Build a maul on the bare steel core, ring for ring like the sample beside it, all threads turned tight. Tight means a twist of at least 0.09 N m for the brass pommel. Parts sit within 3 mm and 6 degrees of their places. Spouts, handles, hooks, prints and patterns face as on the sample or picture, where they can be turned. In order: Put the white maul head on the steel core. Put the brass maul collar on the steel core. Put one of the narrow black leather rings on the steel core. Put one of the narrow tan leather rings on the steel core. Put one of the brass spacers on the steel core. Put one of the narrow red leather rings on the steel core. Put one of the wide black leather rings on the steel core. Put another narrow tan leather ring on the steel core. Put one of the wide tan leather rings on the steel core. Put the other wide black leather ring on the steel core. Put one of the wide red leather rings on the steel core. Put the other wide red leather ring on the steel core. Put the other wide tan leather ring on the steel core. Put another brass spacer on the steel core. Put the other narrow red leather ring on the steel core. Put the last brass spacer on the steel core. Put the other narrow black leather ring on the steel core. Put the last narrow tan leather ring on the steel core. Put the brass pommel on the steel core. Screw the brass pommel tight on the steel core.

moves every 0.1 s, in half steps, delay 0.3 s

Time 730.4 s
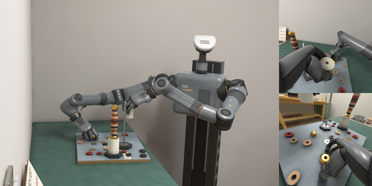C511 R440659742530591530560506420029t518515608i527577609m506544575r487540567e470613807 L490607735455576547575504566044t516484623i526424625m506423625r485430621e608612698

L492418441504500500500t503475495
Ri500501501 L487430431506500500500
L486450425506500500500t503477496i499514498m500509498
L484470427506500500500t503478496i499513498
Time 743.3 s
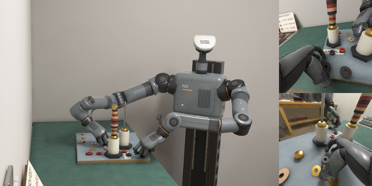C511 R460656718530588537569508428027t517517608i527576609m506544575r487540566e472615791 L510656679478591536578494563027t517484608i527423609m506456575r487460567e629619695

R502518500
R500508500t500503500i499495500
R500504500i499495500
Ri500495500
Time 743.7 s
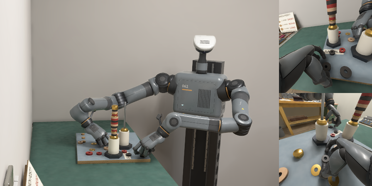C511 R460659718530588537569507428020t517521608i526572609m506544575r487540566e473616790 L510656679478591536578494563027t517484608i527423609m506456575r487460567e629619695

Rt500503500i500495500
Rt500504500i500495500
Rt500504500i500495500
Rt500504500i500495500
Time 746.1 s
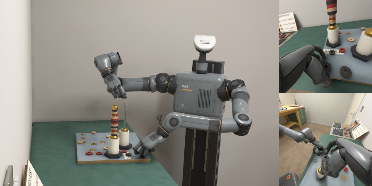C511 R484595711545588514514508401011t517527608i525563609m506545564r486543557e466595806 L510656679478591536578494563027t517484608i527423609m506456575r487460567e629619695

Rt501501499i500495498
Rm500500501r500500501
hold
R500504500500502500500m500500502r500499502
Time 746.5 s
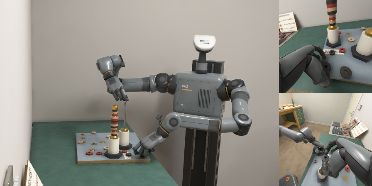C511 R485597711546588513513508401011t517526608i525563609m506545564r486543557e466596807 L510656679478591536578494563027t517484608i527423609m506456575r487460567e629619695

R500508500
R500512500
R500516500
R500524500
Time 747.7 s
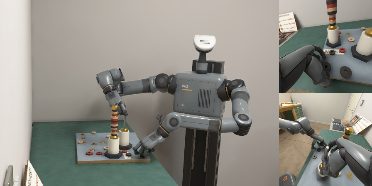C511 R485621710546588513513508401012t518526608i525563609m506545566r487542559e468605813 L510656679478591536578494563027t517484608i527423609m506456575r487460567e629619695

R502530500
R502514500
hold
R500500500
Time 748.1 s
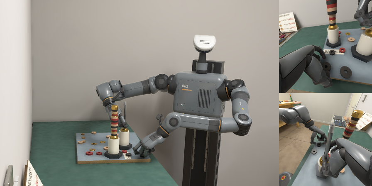C511 R485633710546588513513508401012t518526608i525563609m506545566r487542559e469609815 L510656679478591536578494563027t517484608i527423609m506456575r487460567e629619695

hold
Ri499496498
R500500500t500501500i500499500
Rt500499500i500501500
Rt500498500i500501500
R498496500t500497500i500502500
R484488497t500497500i500502500
R468480494t500494500i501507500m500500501r500500501
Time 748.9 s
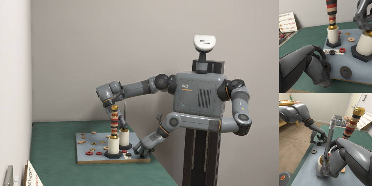C511 R485634710546588513513508401013t517525608i526565610m506545566r487542559e469609815 L510656679478591536578494563027t517484608i527423609m506456575r487460567e629619695

R448484494i501507499m500499505r500499504
R428494497t500498499m500500506r500499505
R413512505500502500500m500500506r500499505
R409532513500504502500t500501500m500500504r500499504
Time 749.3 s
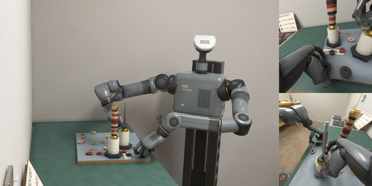C511 R480631710546588513513508401020t517521608i526569610m506545566r487542559e469608812 L510656679478591536578494563027t517484608i527423609m506456575r487460567e629619695

R406542519500504502500m500499503
R406546521500504502500r500500502
R408548521500506504500
R410550521500506506500e499500484
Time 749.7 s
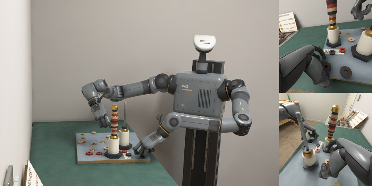C511 R461635711546588512511508401023t517520607i526573609m506544573r487540565e469609810 L510656679478591536578494563027t517484608i527423609m506456575r487460567e629619695

R410550521500506506500e502498478
R414548522498508506500e500500472
R433548517498506506500
R455546511500504504500
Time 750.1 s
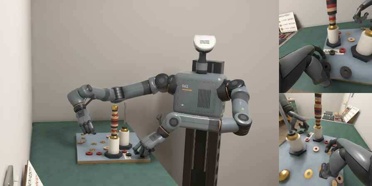C511 R441646716544589510507508401022t517520608i526573609m506544574r487540566e469610805 L510656679478591536578494563027t517484608i527423609m506456575r487460567e629619695

R480526504
R494508502500502502500
hold
hold
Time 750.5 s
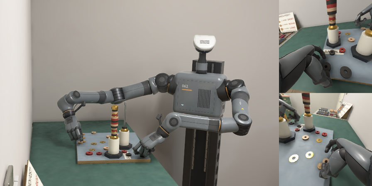C511 R428656720543590507502507400022t517520608i526573609m506544574r487540566e470610800 L510656679478591536578494563027t517484608i527423609m506456575r487460567e629619695

hold
hold
R500512500t500505500i500495500
R500522500
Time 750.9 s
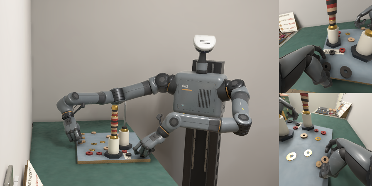C511 R427656720542590507502506400022t517520608i526573609m506544574r487540566e470611800 L510656679478591536578494563027t517484608i527423609m506456575r487460567e629619695

R500518500i500495500
R500508500i500495500
Rt500501500i500495500
Rt500502500i500495500
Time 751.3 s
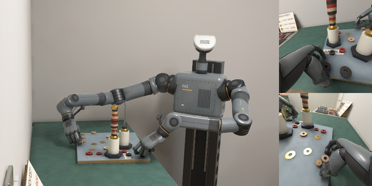C511 R427659720542590507502507400016t518524608i526568609m506544574r487540566e470612799 L510656679478591536578494563027t517484608i527423609m506456575r487460567e629619695

Rt500503500i500495500
Rt500501499i500498499
Rt500504499i500496498m500500497r500500497
R500498500t500507498i499494496
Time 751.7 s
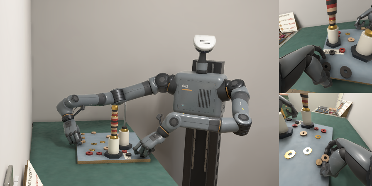C511 R427659720542590507502507400012t518525608i525564609m506544574r487540566e470612799 L510656679478591536578494563027t517484608i527423609m506456575r487460567e629619695

R502484498t500505498i500495497m500500497r500500497
R506464498i500496498m500500497r500500497
R520440496t501500500i500498499m500500497r500500497
R537424493500498498500m500500497r500500497
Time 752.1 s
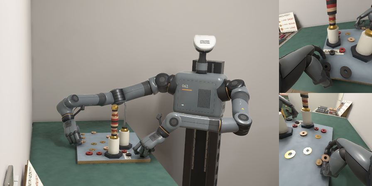C511 R427658720542590507502507400011t517527607i525564609m506544572r487540564e470611800 L510656679478591536578494563027t517484608i527423609m506456575r487460567e629619695

R551420490502498498500i500497498m500500497r500500497
R561422485502498498500t501501499i500496498m500500497
R565424487t500503499m500500497r500501498e494476528
R567424489500498498500t500504498i499495498r500501498e494474526
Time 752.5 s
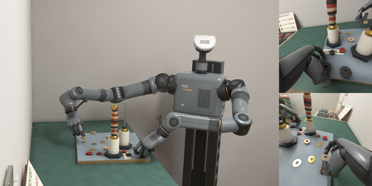C511 R436641717542590508503507400012t518526608i526564608m506544567r487540560e468608805 L510656679478591536578494563027t517484608i527423609m506456575r487460567e629619695

R567422491m500501498
R567422493t501505498i500493497r500501499
R565420493r500501499
R565422493t501506499i499491497m500501499
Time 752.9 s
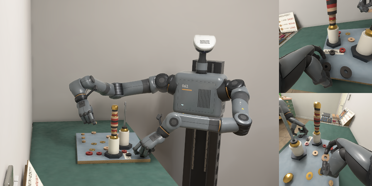C511 R449626715543590509504508400011t517527607i526564609m506544565r487541558e467603811 L510656679478591536578494563027t517484608i527423609m506456575r487460567e629619695

R565422493498502500500r500501499
R569424491
R573428492498502500500
R573434492
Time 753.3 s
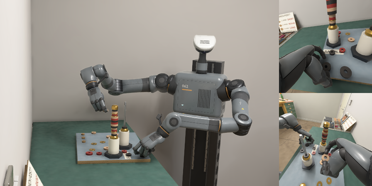C511 R463609713542590508503507400011t517527608i525564609m506545564r486542557e467598813 L510656679478591536578494563027t517484608i527423609m506456575r487460567e629619695

R569452491500500500500
R561474493500500502500e498484496
R540500495
R518518497t501505498i499493497
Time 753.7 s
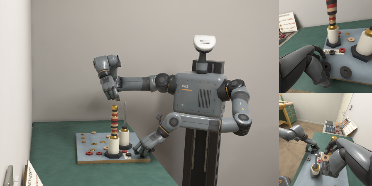C511 R479595711542591507502507400011t517527608i525564609m506545563r486543556e466593811 L510656679478591536578494563027t517484608i527423609m506456575r487460567e629619695

R506518500
Rt501502499i500496498
R500500500m500499501r500500501
Rm500499502r500499502
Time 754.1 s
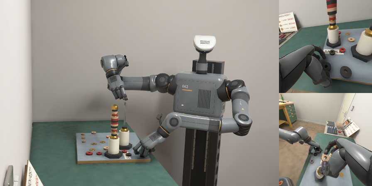C511 R485597711541591507502507400011t517527608i525564609m506545563r486543556e466593812 L510656679478591536578494563027t517484608i527423609m506456575r487460567e629619695

hold
R500504500
R500508500
R500514500
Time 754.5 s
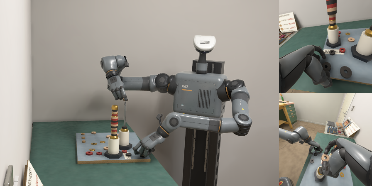C511 R485597711541591507502507400011t517527608i526564609m506544565r487542558e466593812 L510656679478591536578494563027t517484608i527423609m506456575r487460567e629619695

R500516500
R500522500
R500530500
R500548500
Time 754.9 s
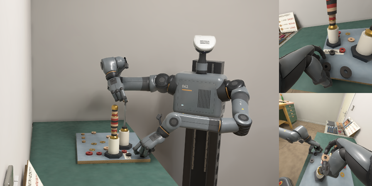C511 R485600710541591507502507400011t517527608i526564609m506544565r487542558e466594813 L510656679478591536578494563027t517484608i527423609m506456575r487460567e629619695

R500566502
R500578500i500495498
R500582500
R502578500
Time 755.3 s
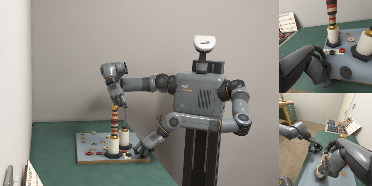C511 R485610711541591507502507400011t517527608i526564609m506544565r487542558e467598816 L510656679478591536578494563027t517484608i527423609m506456575r487460567e629619695

R502568500
R500548500
R500530500
R500514500
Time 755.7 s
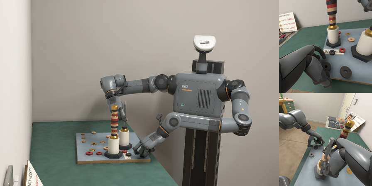C511 R485627710542591507502507400011t517527608i526564609m506544565r487542558e468604819 L510656679478591536578494563027t517484608i527423609m506456575r487460567e629619695

hold
hold
hold
hold
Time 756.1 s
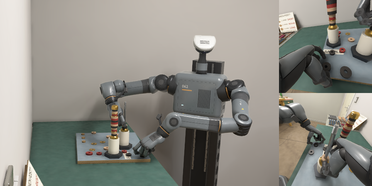C511 R484631710541591507502507400011t517527608i526564609m506544565r487542558e469605819 L510656679478591536578494563027t517484608i527423609m506456575r487460567e629619695

R500500500t501501500i500497499
Rt501500500i500499500
Rt500499500i500501500
R498496500t500498500i500502500
R486488499t499497500i500502500
R470482498t499497500i500503499
R452486500t500494499i501508499m500499504r500499503
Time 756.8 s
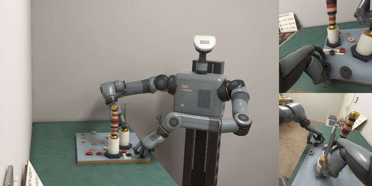C511 R484631710541591507502507400013t518526608i526565610m506544565r487542558e469605819 L510656679478591536578494563027t517484608i527423609m506456575r487460567e629619695

R437500505i501507500m500500506r500499505
R425524510t500497500m500500506r500499506
R420546518500502500500i500501500m500500505r500499505
R420560522m500500504r500499504e504510504
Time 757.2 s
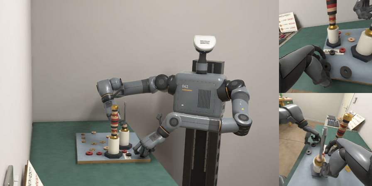C511 R476628710541591507502506400020t517521608i526571609m506544567r487541560e468605818 L510656679478591536578494563027t517484608i527423609m506456575r487460567e629619695

R424566522
R426568522
R432568523
R449564516
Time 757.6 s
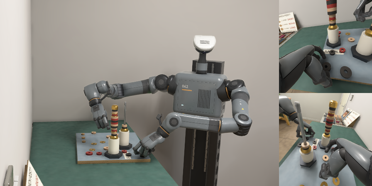C511 R457641715542591506501506400023t517519608i526573609m506544574r487540566e469608818 L510656679478591536578494563027t517484608i527423609m506456575r487460567e629619695

R467554512
R486530505
hold
R500500500
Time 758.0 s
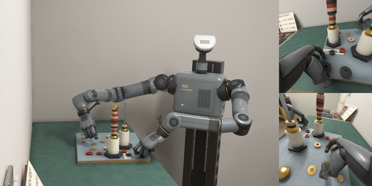C511 R446653719542590506501506400023t517519608i526573609m506544574r487540566e470612815 L510656679478591536578494563027t517484608i527423609m506456575r487460567e629619695

hold
R500502500500498500500t500503500i500497500
R500512500t500505500i499495500
R500520500
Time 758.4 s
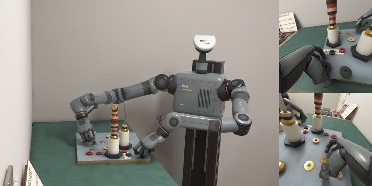C511 R445656719542591506501506400023t517519608i526573609m506544574r487540566e471613815 L510656679478591536578494563027t517484608i527423609m506456575r487460567e629619695

R500516500i499495500
R502508500t500502500i499495500
Rt500502500i499495500
Rt500502500i499495500
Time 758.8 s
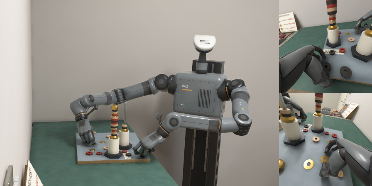C511 R445659719542591507502506400017t517523608i526569609m506544574r487540566e471614814 L510656679478591536578494563027t517484608i527423609m506456575r487460567e629619695

Rt500499499i500499499
Rt501502499i500496498m500500499r500501499
Rt501506498i499494497m500500497r500500497
R500498502t501505499i500495498
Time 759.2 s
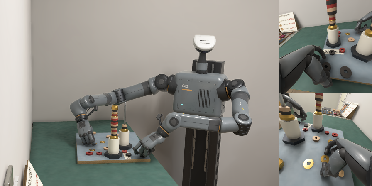C511 R445659719542591507502506400014t517524608i526564610m506544574r487540566e471614814 L510656679478591536578494563027t517484608i527423609m506456575r487460567e629619695

R502484500t501505498m500500497r500500497
R506464498t501504498m500500497r500500497
R516438495500498500500t501501499i500496498m500500497r500500497
R529418492m500500497r500500497
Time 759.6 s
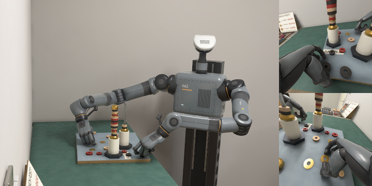C511 R445659719542591507502507400013t517525608i526565609m506544572r487540564e471614815 L510656679478591536578494563027t517484608i527423609m506456575r487460567e629619695

R539410489500496500500m500500497e490464505
R545408487t500502499m500500497r500501498
R547408488502496498500t500503498i500495498m500500497
R547408488502496498500t500504498r500501498
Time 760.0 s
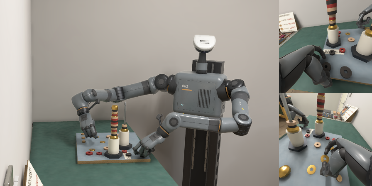C511 R450644718541591507503507400013t518525608i526565609m506544568r487540560e469608816 L510656679478591536578494563027t517484608i527423609m506456575r487460567e629619695

R545406489500496500500i499494497m500501498r500501498
R543406491498496500500t501505498i500493497
R545408491498496498500t501506497i499492496r500501499
R549408492500496498500t501504498i500493497m500500499r500501499
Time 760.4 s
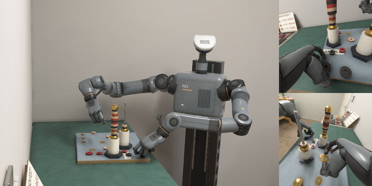C511 R460624715541591509506507400013t517525608i526565609m506544565r487541558e467601815 L510656679478591536578494563027t517484608i527423609m506456575r487460567e629619695

R557414492500496500500t501502499i500495498
R563424491500496500500t501503498i500495497e496468480
R565446489500496500500i500494497
R559470488
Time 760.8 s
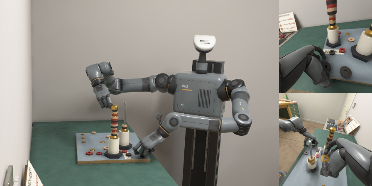C511 R470604713541591510509507401014t517525608i526565609m506545564r486543557e466595811 L510656679478591536578494563027t517484608i527423609m506456575r487460567e629619695

R541500491t501502498i500495498
R518520495500498498500t501501498i500496498m500500501r500500501
R506518498m500500502
Rt500501499r500499502
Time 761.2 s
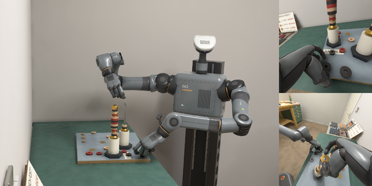C511 R483594711540591511511507401014t517525608i526565609m506545563r486543556e466592808 L510656679478591536578494563027t517484608i527423609m506456575r487460567e629619695

hold
hold
R500504500
R498510500
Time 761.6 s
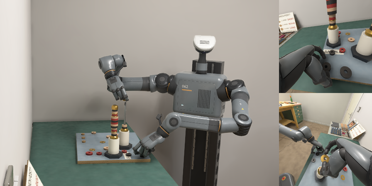C511 R485597710541590511512507401014t518525608i526565609m506545565r487542558e466593809 L510656679478591536578494563027t517484608i527423609m506456575r487460567e629619695

R498514500
R500516500
R500520500
R500528500
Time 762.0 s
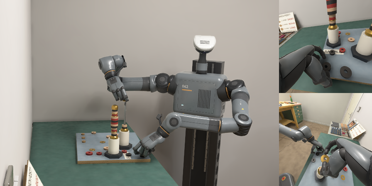C511 R485599710541590511512507401014t517525608i526565609m506545565r487542558e466594809 L510656679478591536578494563027t517484608i527423609m506456575r487460567e629619695

R500544500
R500562500
R500572500
R502576500
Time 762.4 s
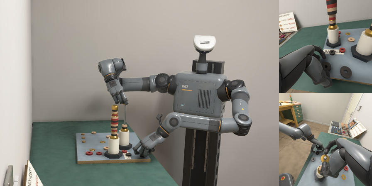C511 R485606710541590511512507401014t517525608i526565609m506545565r487542558e466597811 L510656679478591536578494563027t517484608i527423609m506456575r487460567e629619695

R502572500
R500562502
R500544502
R500528500
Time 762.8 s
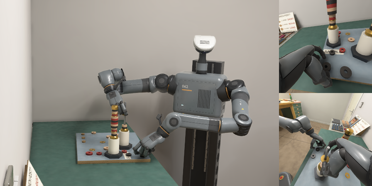C511 R485620710541590512512507401014t517525608i526565609m506545565r487542558e468602814 L510656679478591536578494563027t517484608i527423609m506456575r487460567e629619695

R500512500
hold
hold
hold
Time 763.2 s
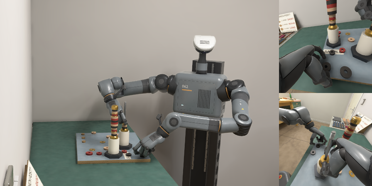C511 R484629710541590512512507401014t517525608i526565609m506545565r487542558e468605816 L510656679478591536578494563027t517484608i527423609m506456575r487460567e629619695

hold
R500502500i500498499
Rt501500500i500499500
R500500500t500499500i500501500
R498496500t500498500i500502500
R486488495t499497500i500503500
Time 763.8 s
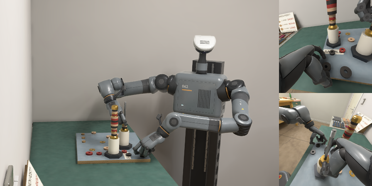C511 R484629710541591511512507401014t517525608i526565609m506545565r487542558e468605816 L510656679478591536578494563027t517484608i527423609m506456575r487460567e629619695

R469482488498500502500t500495500i501507500m500499504r500499503
R448492478m500500506r500499505
R432508471500502504500t500498500m500500506r500499506
R425532460500502506500m500500505r500499505
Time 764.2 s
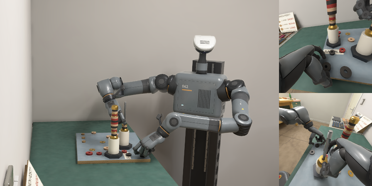C511 R479626708540591511512506401020t517521608i526570609m506544567r487541560e468605814 L510656679478591536578494563027t517484608i527423609m506456575r487460567e629619695

R428550450498502506500m500499504
R438562441498502506500r500500502
R449568436497502508500
R465572429497500510500m500500501
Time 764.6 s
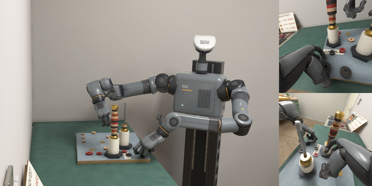C511 R465633701538592510511506401023t517519608i526573609m506544573r487540565e468607803 L510656679478591536578494563027t517484608i527423609m506456575r487460567e629619695

R478572426497498510500
R488566441497498508500
R495556462498498506500
R499534482498500504500
